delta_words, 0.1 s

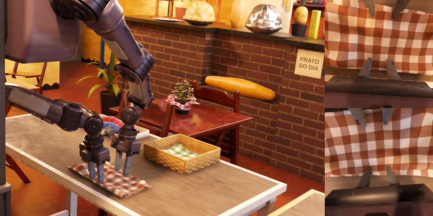R -100 652 1554, -10 99 -10, -73 0 68, 36. L -180 652 1468, 10 99 10, 73 0 -68, 36. Base. Camera 667, 2 25 97, 100 -8 0

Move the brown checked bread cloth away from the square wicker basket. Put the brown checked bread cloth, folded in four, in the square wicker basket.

R down 2 tipaway 0 L down 2 tipaway 0
